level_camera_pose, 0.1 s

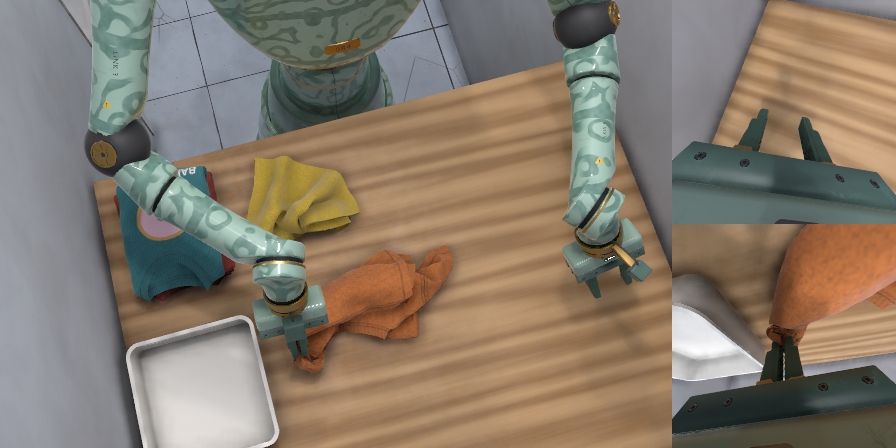R -76 1226 101, 10 84 -53, 97 4 25, 4. L 442 1191 206, 38 84 -39, -89 23 -39, 44. Base. Camera 1302, -1 97 25, 100 1 0
R481806275510584447597504525004 L611798301538584461411523461044 B500500500

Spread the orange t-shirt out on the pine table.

R481810275509584446597506524021
